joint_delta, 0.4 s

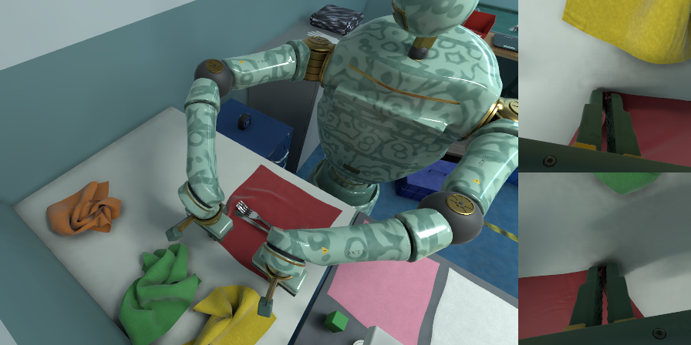R joints 111 31 -113 74 126 -86 67, 624 -219 793, 0 0 -100, -2 -100 0, 7. L joints 102 -6 -99 45 123 -98 80, 624 -22 793, 0 0 -100, -2 -100 0, 7. Torso joints 190. Base. Camera 773 7 1405, -51 -32 -79, -57 82 4

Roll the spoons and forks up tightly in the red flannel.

R498495500499499501503495 L497494501490499501496495 B500500500
